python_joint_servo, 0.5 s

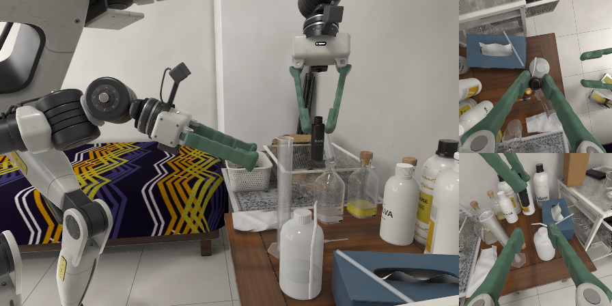R joints 62 -2 -61 93 16 -45 15, 640 190 261, 73 56 -39, 61 -80 0, 45. L joints 138 42 -110 83 -54 16 -108, 728 282 309, 18 -35 -92, -90 -44 -1, 22. Torso joints 236. Camera 966 -250 412, -62 74 -26, 77 64 -2
right.servo_j([1.082, -0.040, -1.066, 1.626, 0.282, -0.787, 0.265])
right.gripper.move(0.045)
left.servo_j([2.411, 0.727, -1.928, 1.442, -0.948, 0.288, -1.892])
left.gripper.move(0.022)
torso.move(0.236)

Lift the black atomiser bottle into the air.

right.servo_j([1.082, -0.041, -1.066, 1.627, 0.283, -0.789, 0.264])
left.servo_j([2.409, 0.723, -1.909, 1.619, -0.928, 0.190, -1.749])
left.gripper.move(0.012)
